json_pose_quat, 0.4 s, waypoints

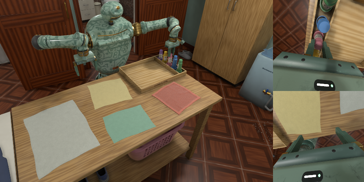R 436 -324 180, -1 0 -100, 0 -100 0, 110. L 480 354 125, 1 1 -100, 1 -100 -1, 25. Base. Camera 1393 -556 795, -65 41 -64, 53 85 0
{"right": {"position": [0.436, -0.324, 0.180], "rotation": [0.002, -1.000, 0.000, 0.005], "gripper": 0.110}, "left": {"position": [0.480, 0.354, 0.125], "rotation": [0.003, -1.000, -0.003, -0.003], "gripper": 0.025}, "base": [0.000, 0.000, 0.000]}

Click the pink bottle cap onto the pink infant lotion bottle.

{"right": {"position": [0.436, -0.325, 0.180]}, "left": {"position": [0.479, 0.354, 0.122], "gripper": 0.016}}
